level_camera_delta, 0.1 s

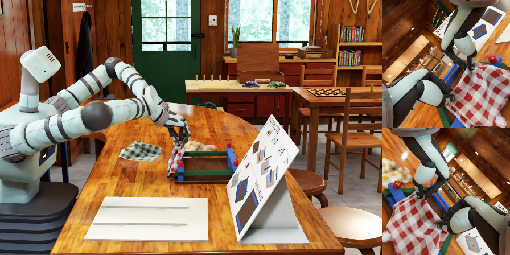R -40 495 1734, 20 98 11, 93 -22 31, 1, tips 13 32 105, 19 42 105, 4 48 104. L -44 497 1811, 21 97 -9, -94 22 25, 0, tips 13 -33 104, 18 -43 106, 3 -48 104. Base. Camera 1626, 0 24 97, 100 0 0

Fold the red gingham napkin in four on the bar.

R517508501500500497499t504529486i496478489m500495498 L516507501500500497500t503473486i497521489m500504498 B500500500
